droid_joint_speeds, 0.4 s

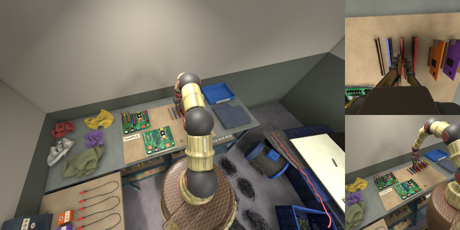R joints 34 50 30 61 0 39 -14, 607 -391 56, 0 0 -100, -35 -94 0, 4. Torso joints 412. Base. Camera 38 139 1045, 46 -37 -81, -63 -78 0

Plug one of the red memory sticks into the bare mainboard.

[-0.03, -0.26, 0.03, 0.19, 0.00, 0.03, 0.04, 1.00, 0.000, 0.000, 0.000, 0.000]
